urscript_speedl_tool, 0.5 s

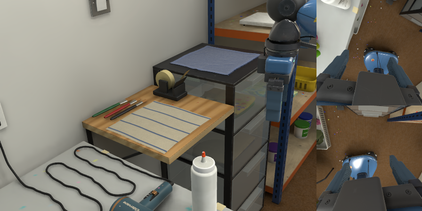R 488 360 1160, 0 100 0, 44 0 90, 94. L 243 361 689, 0 100 0, 44 0 90, 94. Base. Camera 579, -3 44 90, 100 7 0

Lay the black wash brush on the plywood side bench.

speedl(in_tool([0.000, 0.000, 0.000, 0.00, 0.00, 0.00]), a=5) # right
rq_move(0) # right
speedl(in_tool([0.000, 0.000, 0.000, 0.00, 0.00, 0.00]), a=5) # left
rq_move(0) # left
set_base([0.082, 0.018, -0.033])
